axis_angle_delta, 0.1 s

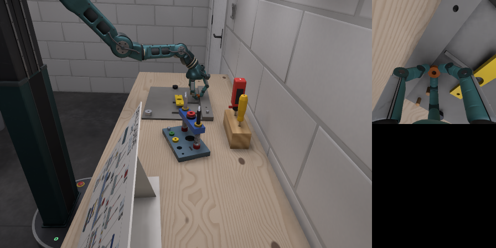R 627 159 37, 12 1 -99, -99 -5 -12, 21, tips 0 -19 152, 16 9 152, -16 9 152. Base. Camera 499 -1008 547, 6 86 -51, 100 -4 4

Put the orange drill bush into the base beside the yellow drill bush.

position: -0.1 -0.3 1.6; rotation: -0.21 -0.67 -0.71 0.7; gripper: 0.6; thumb: 0.0 1.0 -0.4; index: -1.3 -0.8 -0.7; middle: 1.3 -0.7 -0.7
base: 0.0 0.0 0.0
